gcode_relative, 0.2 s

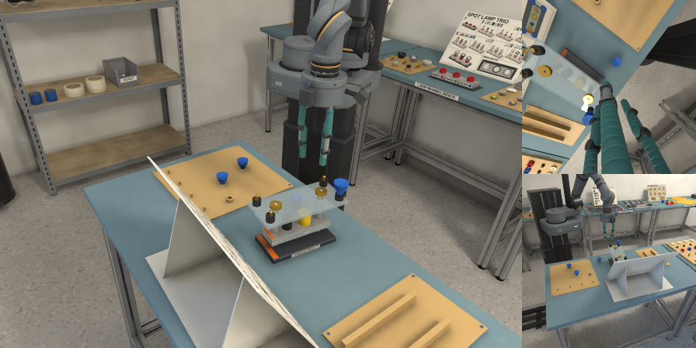R 385 238 195, 0 1 -100, -56 -83 -1, 50. Base. Camera 1168 622 678, -69 -48 -54, -58 81 2

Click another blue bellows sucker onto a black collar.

G91 G1 X-9.8 Y-24.6 Z-8.1
